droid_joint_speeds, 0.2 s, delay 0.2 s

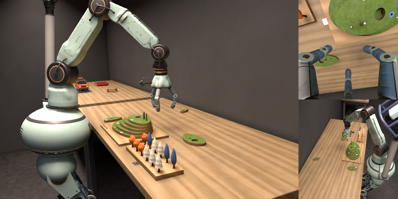R joints 36 26 104 4 46 -85, 388 -288 126, -1 0 -100, 70 72 -1, 87, tips 0 -54 146, 44 25 147, -44 25 147. Torso joints 305. Base. Camera -150 -1396 397, 39 90 -19, 92 -40 -4

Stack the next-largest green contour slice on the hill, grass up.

[-0.03, 0.60, -1.14, 0.02, 0.55, -0.84, 0.46, 0.000, 0.022, 0.000, -0.005, -0.004, 0.000, 0.005, -0.002, 0.000, 0.000, 0.000, 0.000, 0.00]
